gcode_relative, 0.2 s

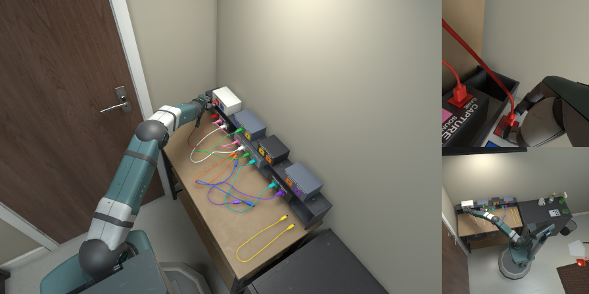R 601 -645 162, 2 -89 -46, 100 4 -3, 4, tips 16 35 124, 15 63 125, 6 45 63. Base. Camera -260 -145 977, 55 -35 -76, -51 -86 3

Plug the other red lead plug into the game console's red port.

G91 G1 X-0.5 Y1.2 Z0.0 A0.0 B0.0 C0.0 S0.0
M100 (thumb) -2.1 -23.0 9.0
M100 (index) -4.0 23.3 9.1
